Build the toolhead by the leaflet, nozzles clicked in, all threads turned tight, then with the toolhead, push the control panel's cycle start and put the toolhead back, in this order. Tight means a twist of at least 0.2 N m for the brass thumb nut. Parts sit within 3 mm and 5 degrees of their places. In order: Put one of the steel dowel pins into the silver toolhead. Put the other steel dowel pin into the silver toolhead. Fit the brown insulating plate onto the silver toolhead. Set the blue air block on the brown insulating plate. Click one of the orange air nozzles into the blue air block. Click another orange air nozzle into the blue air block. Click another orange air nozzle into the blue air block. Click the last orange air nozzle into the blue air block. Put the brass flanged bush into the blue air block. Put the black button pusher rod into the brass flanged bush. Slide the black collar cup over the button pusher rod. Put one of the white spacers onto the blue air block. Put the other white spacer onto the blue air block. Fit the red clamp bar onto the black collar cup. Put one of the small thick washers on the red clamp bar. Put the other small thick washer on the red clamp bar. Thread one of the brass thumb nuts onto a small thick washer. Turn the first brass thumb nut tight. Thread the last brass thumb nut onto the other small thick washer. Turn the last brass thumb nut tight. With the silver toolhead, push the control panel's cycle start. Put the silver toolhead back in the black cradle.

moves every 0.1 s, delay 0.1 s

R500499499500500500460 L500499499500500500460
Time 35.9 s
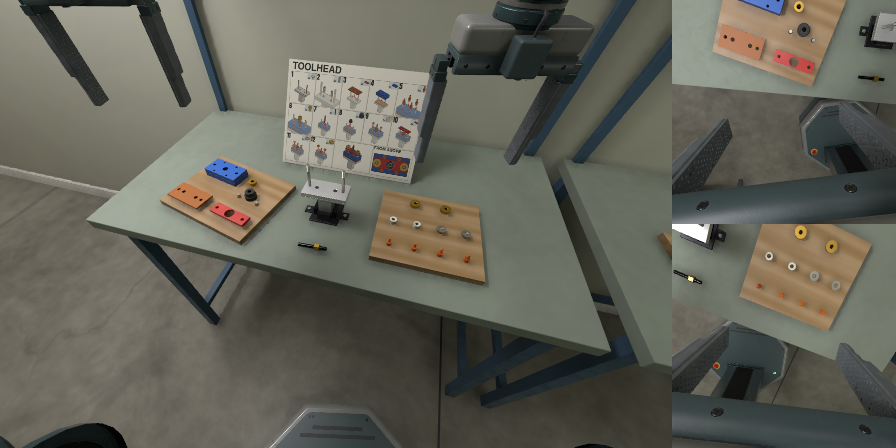C549 R551564338500600500600500497128e628510306 L422552359500600500600500498128e369500294 E502549

R505507498500501500460 L504507502500496500460
R513518498500503500460 L510519507500490500460
R522533498500505500460 L517534514500482500460
R530544498500506500460 L523545519500476500460e515508523
R534551497500507500481 L526552522500472500475e519509527
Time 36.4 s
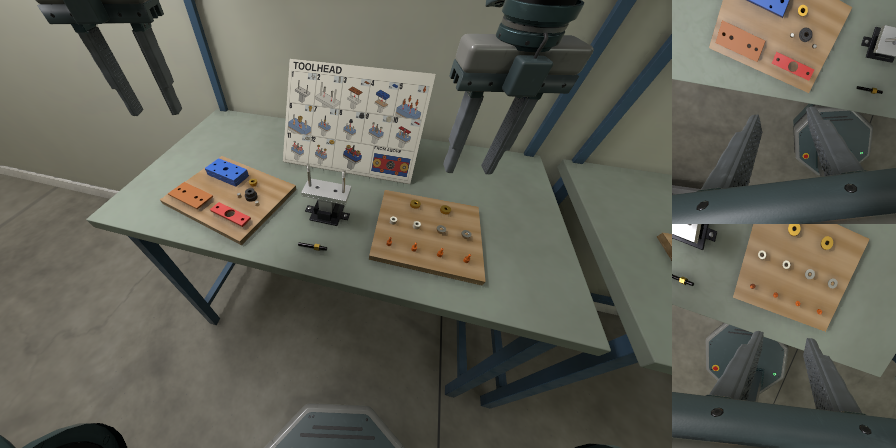C549 R554568338500600500600500495049e631513305 L425557361500600500600500506054e370501297 E502549

R536554496500507500500 L527555523500471500500e521510529
R535555496500508500500 L526556523501470500500e523512530
R534555496500508500500 L526556523501470500500
R532556496500508500500e523532483 L526557524501470500500
R529557497500508500500e521532484 L526557524501470500500
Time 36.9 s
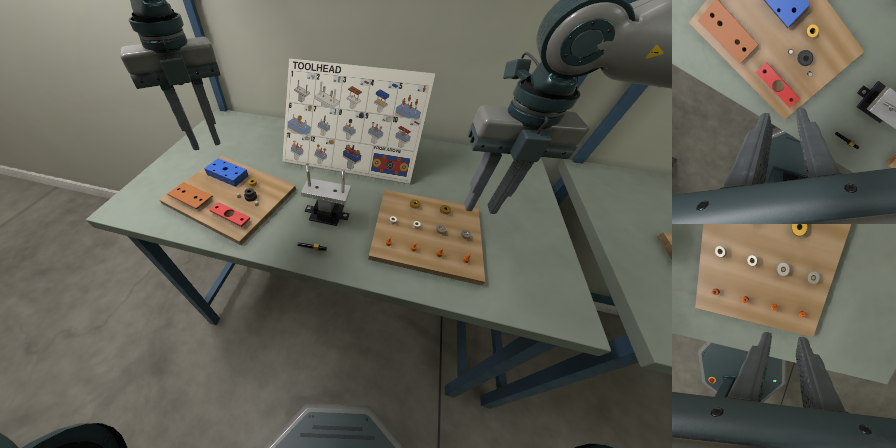C549 R568592337500600500599500484030e643526299 L436581372500600500587501549029e378505308 E502549

R523559497501507500500e517530487 L524558522501470500500
R517561497501506500500e510529493 L522560520501469500500
R511556497500505500500e507527497 L517561516501471500500
R506547498 L513563511501474500500e515535524
R502533499500502500500 L508558507501479499500e507539520
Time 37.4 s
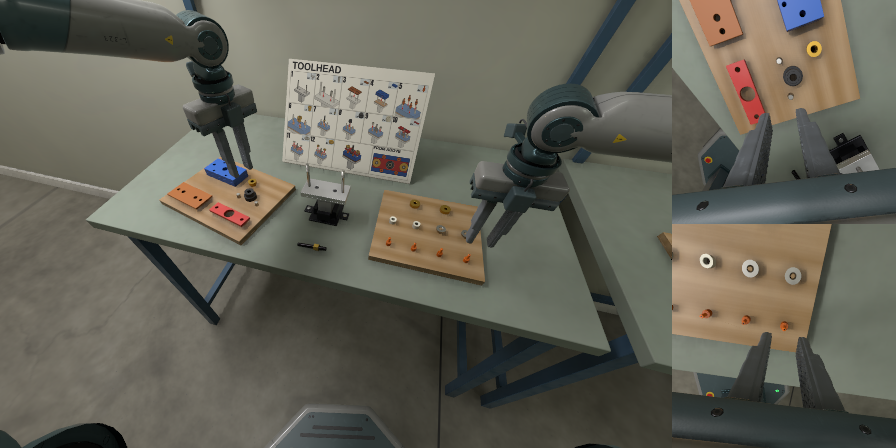C549 R576614337500600500597500475030e649538294 L444603380499600499563501578029e388513320 E502549

R500518499 L504551503501483499500
L501535501501488499500
L500519499
hold
L500501499
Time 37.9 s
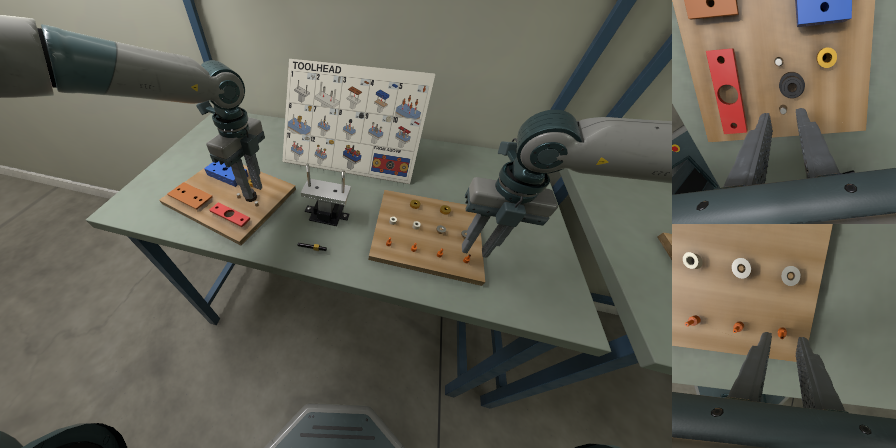C549 R577623337500600500596500474030e650543294 L446622382500600500543500590029e390524325 E502549

hold
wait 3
R499498498 L500498498
L499498498
hold
hold
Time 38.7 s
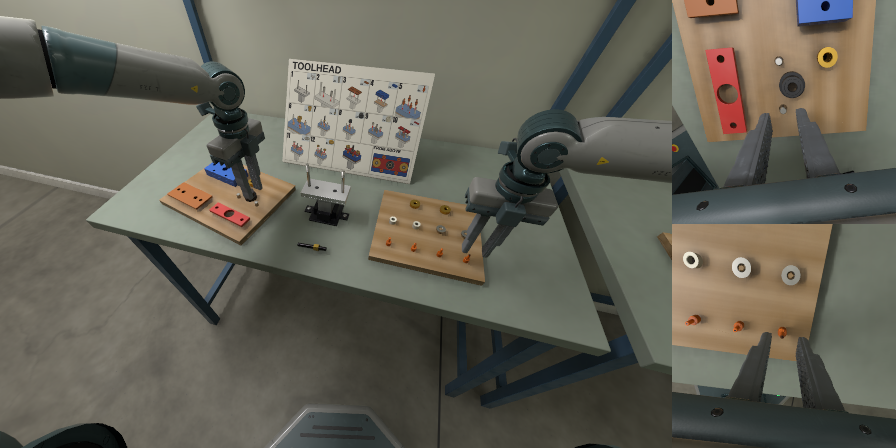C549 R577622336500600500596500474030e650543294 L446622382500600500543500590029e390524325 E502549

R499499499
L500499499
hold
L500501499
L499510498
L499520498
L499525498
L499524498500499500500
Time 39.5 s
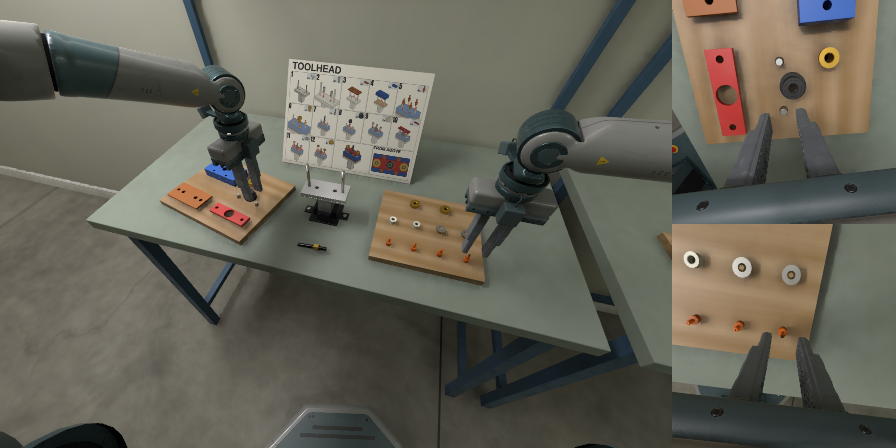C549 R577622337500600500596500474030e649543294 L446625382500600500543500590029e390526326 E502549

L500520499
L500515499
L500509499
hold
hold
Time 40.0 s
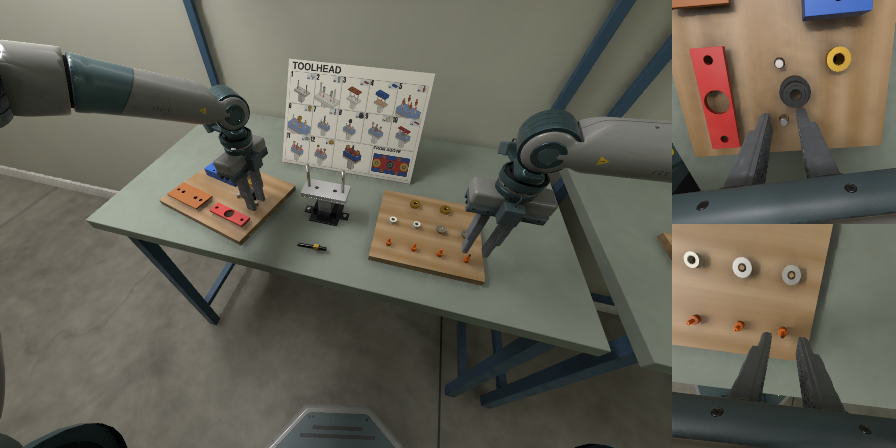C549 R577622336500600500596500474030e650543294 L446633382500600500542500591029e390530327 E502549

hold
L499499499500500500470
hold
hold
hold
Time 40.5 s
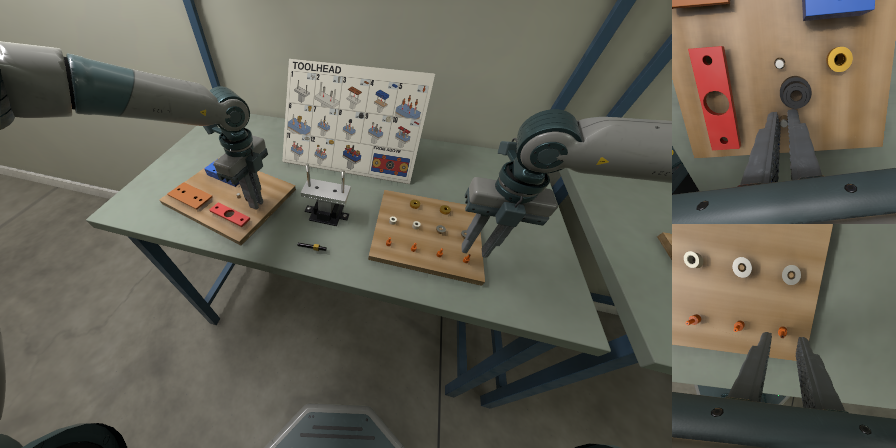C549 R577622336500600500596500474030e650543294 L446633381500600500542500591009e390530327 E502549

hold
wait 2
L500493499
L500483499
L500470499
L500459498500499500500e500478494
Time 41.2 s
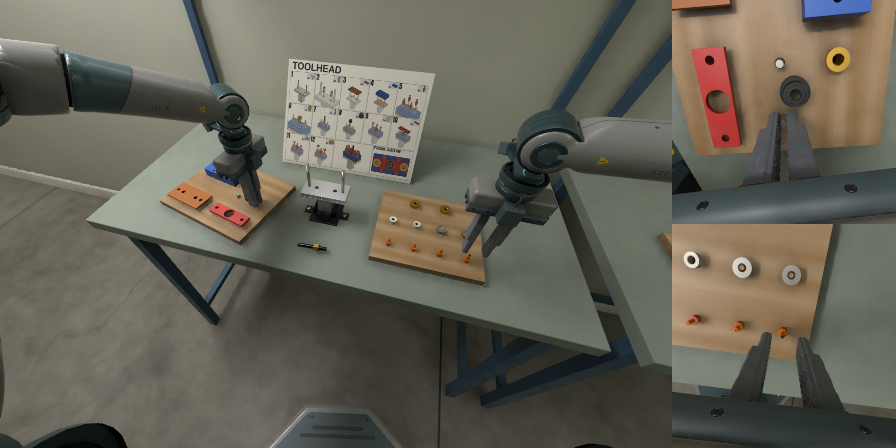C549 R577622336500600500596500474030e650543294 L446631381500600500542500591008e390530327 E502549

L500449499
L500440499500498500500
L501434499500497500500
L501430499500496500500e503468489
L506430498500496500500e508467490
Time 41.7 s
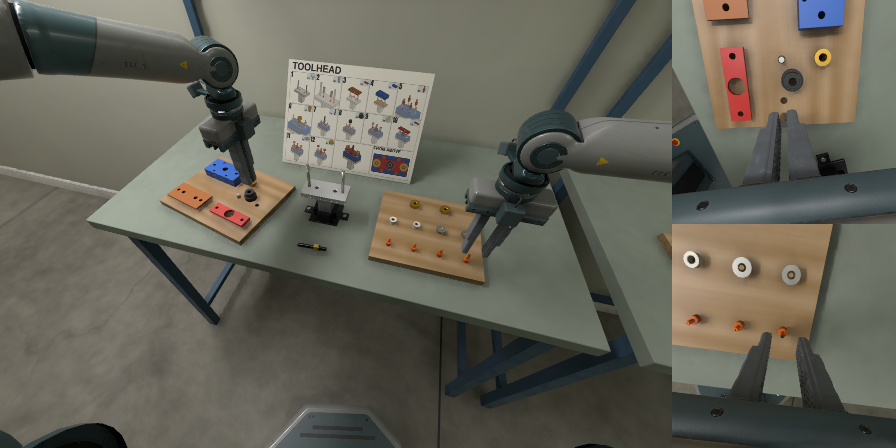C549 R577622336500600500596500474030e650543294 L446609382500600500540500592008e389519323 E502549

L512431497500496500500e514467493
L523435496500496500500e521470497
L533441496500496500500e528472501
L545452495499496500500e537475506
L555463494499496500500
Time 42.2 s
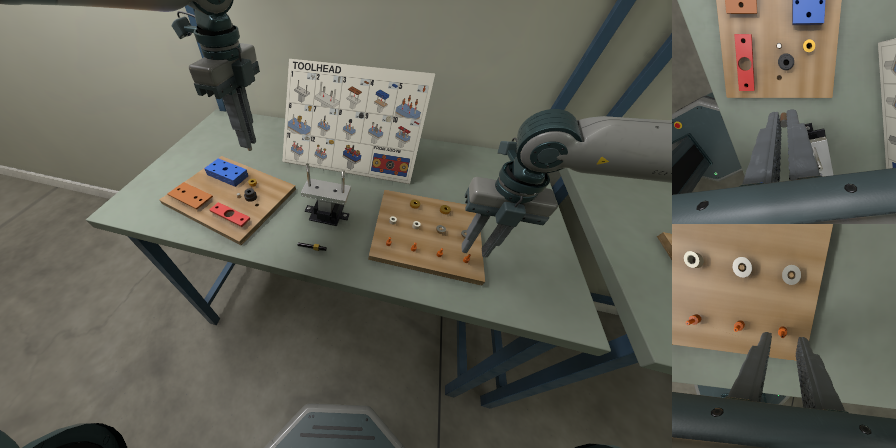C549 R577622337500600500596500474030e650542294 L454583381500600500534500594008e394506319 E502549

L563476493500496500500
L567487492
L568496492501497500500
L567504492500497500500e555499515
L561514493500496500500e551503514
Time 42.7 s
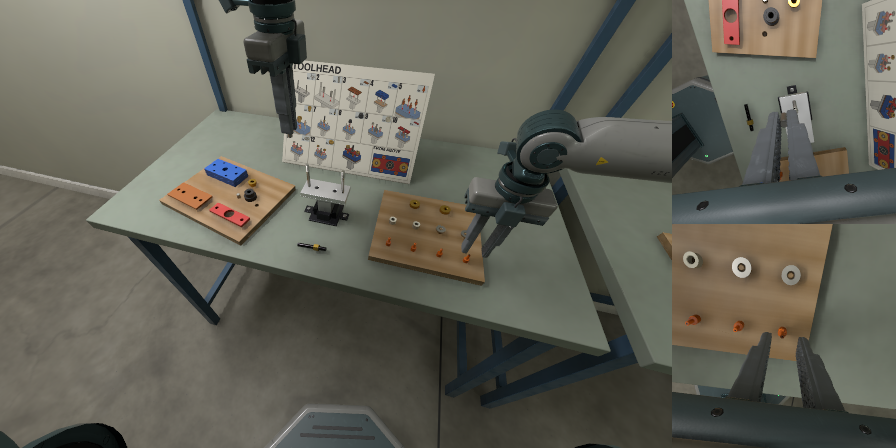C549 R577622336500600500596500474030e649543294 L479576379499600500530500595008e412499324 E502549

L553523494
L540530495
L529535496501499499500
L518538497
L511540497
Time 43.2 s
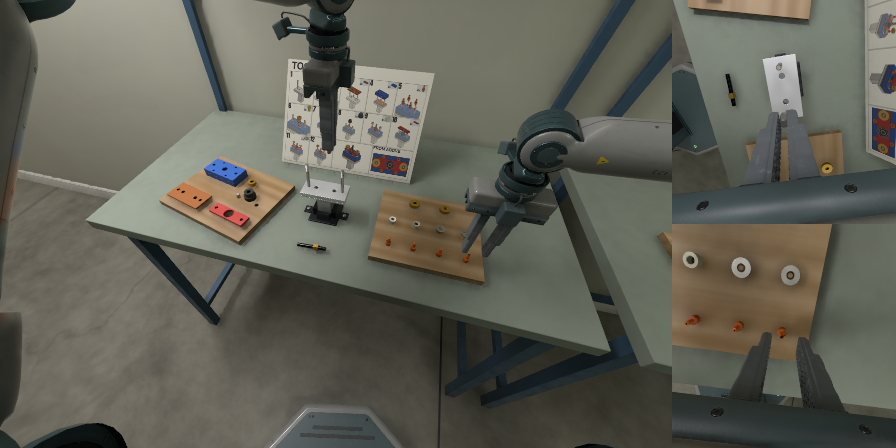C549 R576622336500600500596500474030e649542294 L497584377499600500527501596008e428502329 E502549

L506541498
L502542498e506522511
L500541499e505521510
L499538499e505520509
L499529498e504516507
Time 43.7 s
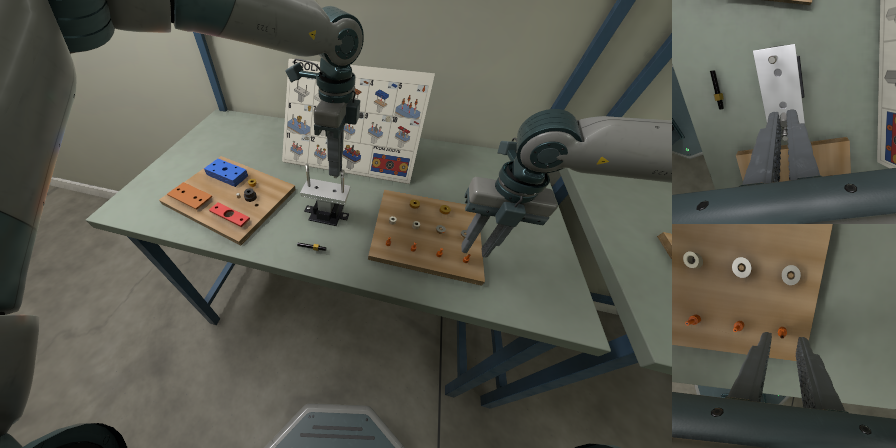C549 R576622336500600500596500474030e649542294 L500603377499600500526500596008e431510333 E502549

L499517498
hold
hold
hold
hold
hold
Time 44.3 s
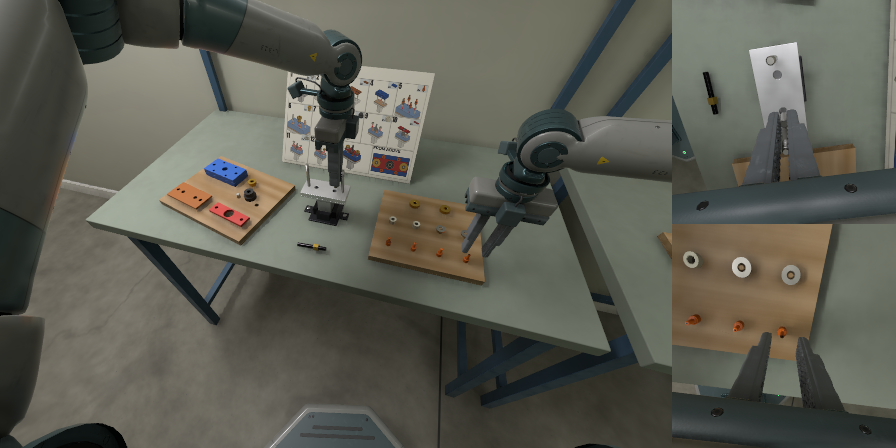C549 R577622336500600500596500474030e649542294 L500609377500600500527500596008e431513335 E502549

hold
L498499499
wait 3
L499500499
L498503499
L498506499
L498509499
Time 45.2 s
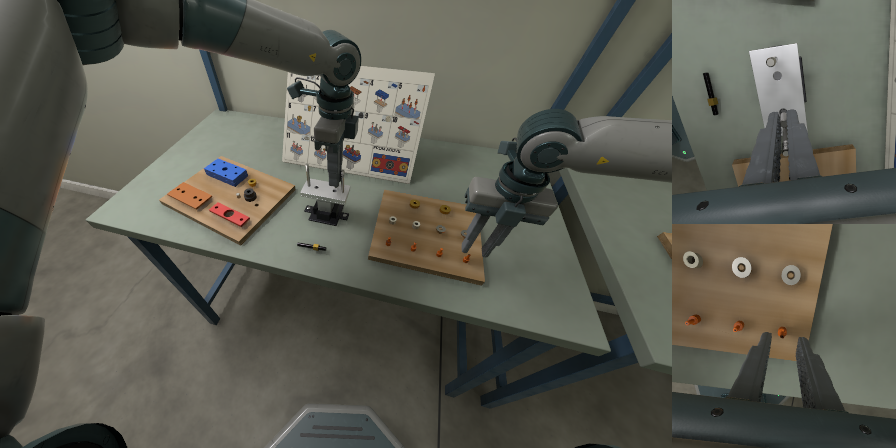C549 R576622336500600500596500474030e649542294 L500609377500600500527500596008e431513335 E502549

L498510499
L499511499
L499511499
L499508499
hold
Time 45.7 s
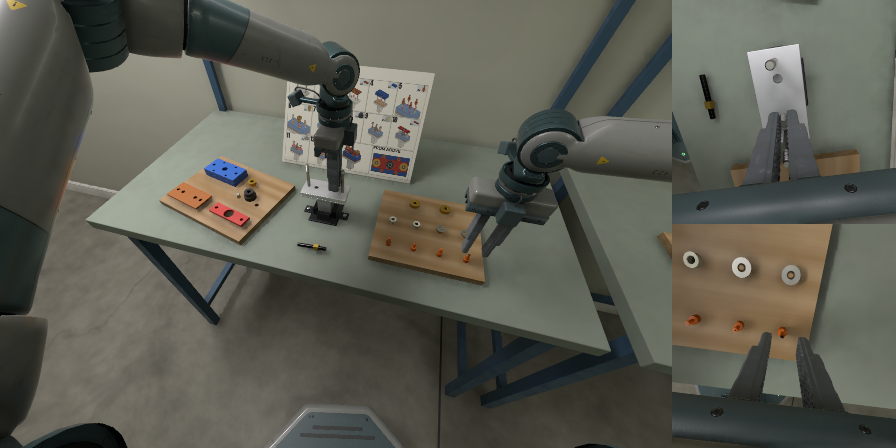C549 R576622336500600500596500474030e649542294 L500614377500600500527500596008e431516336 E502549

hold
L499501499500500499521
hold
hold
hold
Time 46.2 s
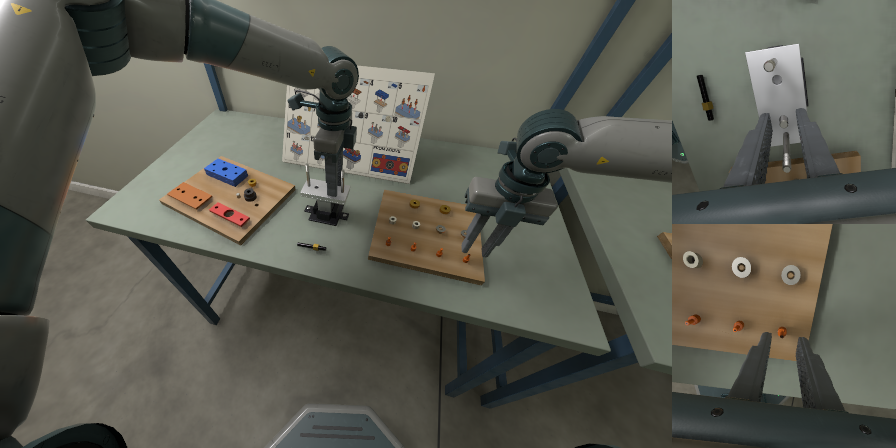C549 R576622336500600500596500474030e649542294 L500615377500600500527500596029e431516336 E502549

L499496498
L499484498
L499469499
L496454499
L491449501e494476490
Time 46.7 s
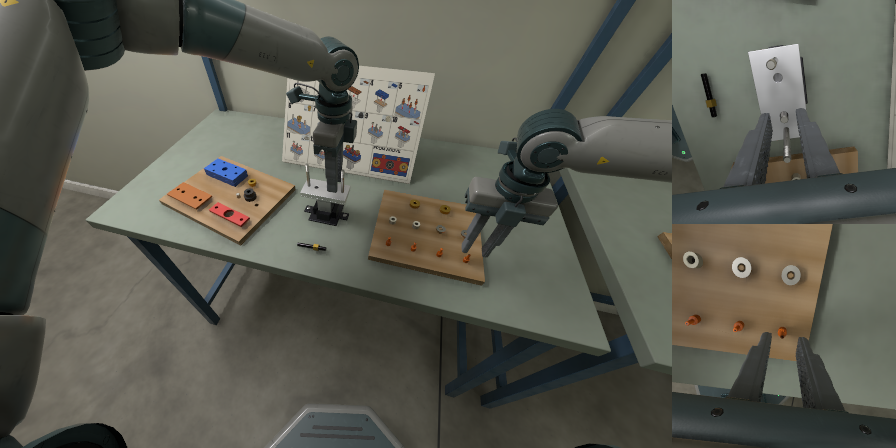C549 R576622336500600500596500474030e649542294 L500610377500600500527500596029e430515335 E502549

L474457504
L455471508
L440486511
L432494512
L430498512e454505489
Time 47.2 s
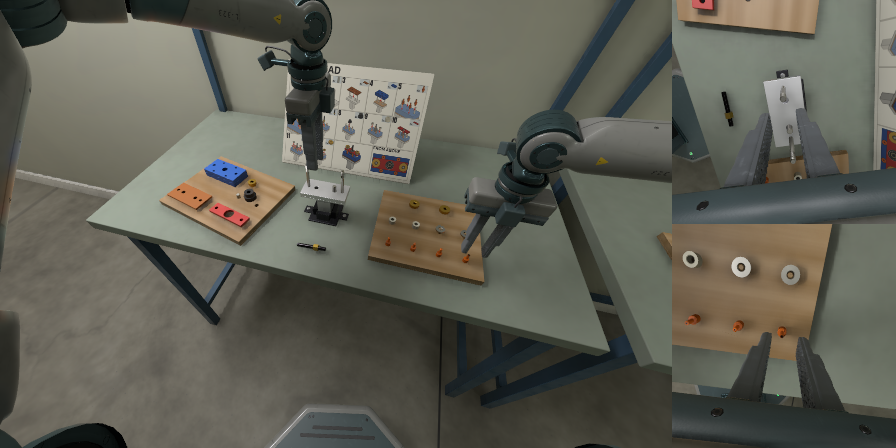C549 R576623336500600500596500474030e649543294 L486596380501600500527499596029e420508331 E502549

L430499512e456506488
L430499512500500501500e459507488
L429500513e460509488
L429503513
L431509512
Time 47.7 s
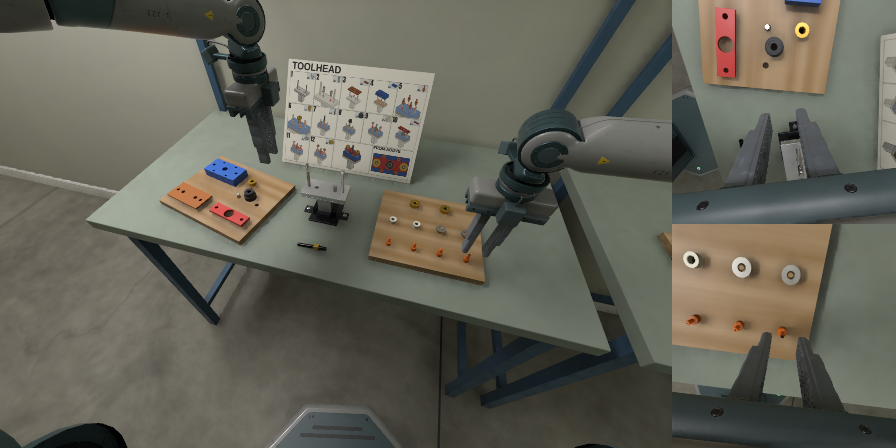C549 R577622336500600500596500474030e649543294 L458596385500600500527500596029e401509325 E502549

L435520511
L442532510
L455546507e481529501
L468555505e486536505
L482555502e491539508
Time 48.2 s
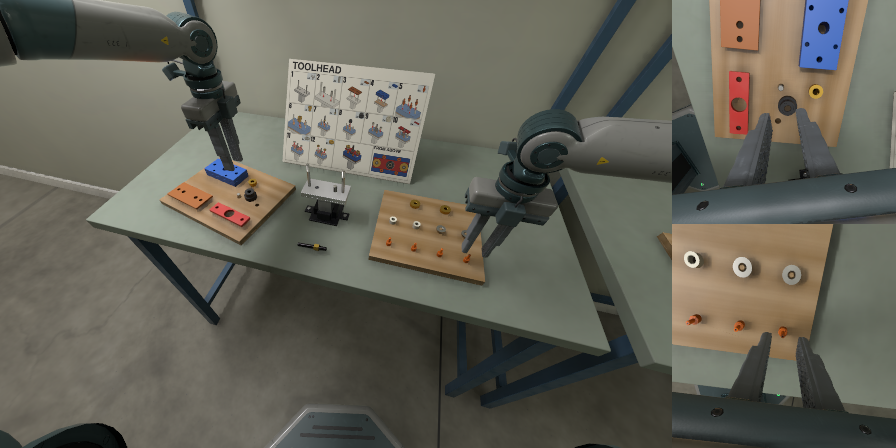C549 R577622337500600500596500474030e650543294 L435607389500600500527500596029e388518321 E502549

L491547501
L496530500
hold
hold
hold
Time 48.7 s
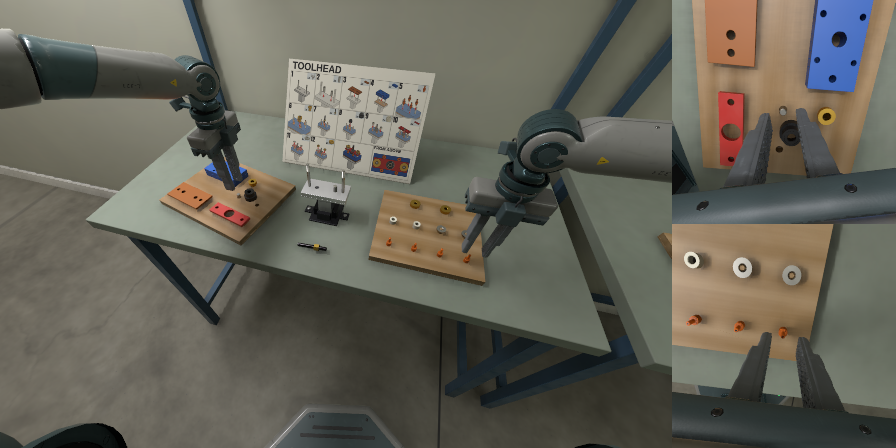C549 R577622336500600500596500474030e650542294 L432622390500600500527500596029e385528323 E502549

hold
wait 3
L501499498
hold
hold
hold
